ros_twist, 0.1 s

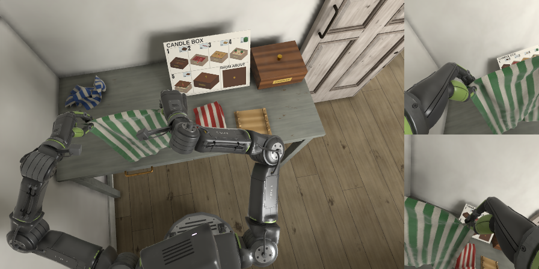R 511 7 1312, 39 22 -89, 92 -8 39, 0, tips 12 41 125, 24 47 124, 9 54 125, -10 43 56, -22 42 51. L 504 257 1287, 35 -37 -86, -94 -8 -34, 0, tips 16 -43 122, 24 -55 124, 6 -53 123, -10 -43 56, -22 -42 51. Base. Camera 104 -56 2052, 36 -5 -93, -17 -98 -2

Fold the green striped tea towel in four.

right_twist: {linear: {x: -0.013, y: -0.051, z: 0.016}, angular: {x: -0.04, y: -0.01, z: -0.03}}
right_gripper: {position: 0.000}
right_thumb: {thumb_x: 0.000, thumb_y: 0.000, thumb_z: 0.000}
right_index: {index_x: 0.000, index_y: 0.000, index_z: 0.000}
right_middle: {middle_x: 0.000, middle_y: 0.000, middle_z: 0.000}
right_ring: {ring_x: 0.000, ring_y: 0.000, ring_z: 0.000}
right_little: {little_x: 0.000, little_y: 0.000, little_z: 0.000}
left_twist: {linear: {x: -0.001, y: -0.013, z: 0.095}, angular: {x: 0.29, y: -0.08, z: 0.12}}
left_gripper: {position: 0.000}
left_thumb: {thumb_x: 0.000, thumb_y: 0.000, thumb_z: 0.000}
left_index: {index_x: 0.000, index_y: 0.000, index_z: 0.000}
left_middle: {middle_x: 0.000, middle_y: 0.000, middle_z: 0.000}
left_ring: {ring_x: 0.000, ring_y: 0.000, ring_z: 0.000}
left_little: {little_x: 0.000, little_y: 0.000, little_z: 0.000}
cmd_vel: {linear: {x: 0.000, y: 0.000}, angular: {z: 0.00}}
